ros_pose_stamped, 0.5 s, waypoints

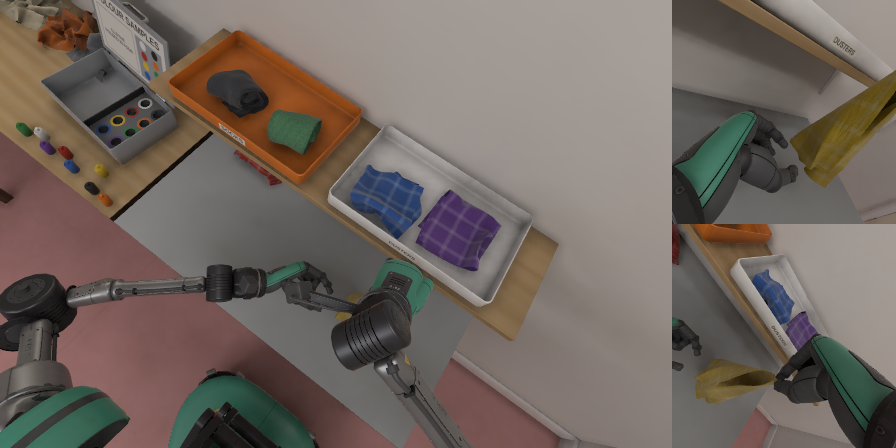R 506 -52 409, 3 -26 -97, 98 19 -2, 0, tips 15 40 125, 17 51 126, 6 45 63, -10 43 56, -22 42 51. L 491 52 187, 5 -90 -43, -100 -6 1, 16, tips 15 -25 124, 15 -69 125, 6 -43 74, -10 -40 66, -22 -39 60. Base. Camera 322 3 978, 38 15 -91, 58 -81 11
right_pose: {position: {x: 0.5060, y: -0.0518, z: 0.4092}, orientation: {x: 0.629, y: 0.766, z: -0.092, w: 0.093}}
right_gripper: {position: 0.0000}
right_thumb: {thumb_x: 0.0148, thumb_y: 0.0403, thumb_z: 0.1249}
right_index: {index_x: 0.0166, index_y: 0.0515, index_z: 0.1256}
right_middle: {middle_x: 0.0062, middle_y: 0.0447, middle_z: 0.0631}
right_ring: {ring_x: -0.0101, ring_y: 0.0425, ring_z: 0.0560}
right_little: {little_x: -0.0219, little_y: 0.0419, little_z: 0.0510}
left_pose: {position: {x: 0.4913, y: 0.0517, z: 0.1870}, orientation: {x: 0.618, y: -0.579, z: 0.386, w: 0.366}}
left_gripper: {position: 0.0159}
left_thumb: {thumb_x: 0.0154, thumb_y: -0.0253, thumb_z: 0.1242}
left_index: {index_x: 0.0155, index_y: -0.0689, index_z: 0.1254}
left_middle: {middle_x: 0.0064, middle_y: -0.0434, middle_z: 0.0740}
left_ring: {ring_x: -0.0098, ring_y: -0.0399, ring_z: 0.0661}
left_little: {little_x: -0.0216, little_y: -0.0393, little_z: 0.0598}
base: {forward: 0.0000, left: 0.0000, turn_left: 0.000}

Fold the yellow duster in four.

right_pose: {position: {x: 0.5069, y: -0.0518, z: 0.4102}, orientation: {x: 0.629, y: 0.722, z: -0.222, w: 0.184}}
right_thumb: {thumb_x: 0.0190, thumb_y: 0.0716, thumb_z: 0.1103}
right_index: {index_x: 0.0230, index_y: 0.0210, index_z: 0.1098}
right_middle: {middle_x: 0.0062, middle_y: 0.0444, middle_z: 0.0631}
right_ring: {ring_x: -0.0106, ring_y: 0.0420, ring_z: 0.0566}
right_little: {little_x: -0.0215, little_y: 0.0419, little_z: 0.0510}
left_pose: {position: {x: 0.4915, y: 0.0518, z: 0.1870}, orientation: {x: 0.618, y: -0.579, z: 0.386, w: 0.366}}
left_gripper: {position: 0.0157}
left_thumb: {thumb_x: 0.0154, thumb_y: -0.0248, thumb_z: 0.1248}
left_index: {index_x: 0.0154, index_y: -0.0687, index_z: 0.1252}
left_middle: {middle_x: 0.0063, middle_y: -0.0436, middle_z: 0.0739}
left_ring: {ring_x: -0.0098, ring_y: -0.0398, ring_z: 0.0661}
left_little: {little_x: -0.0214, little_y: -0.0393, little_z: 0.0599}
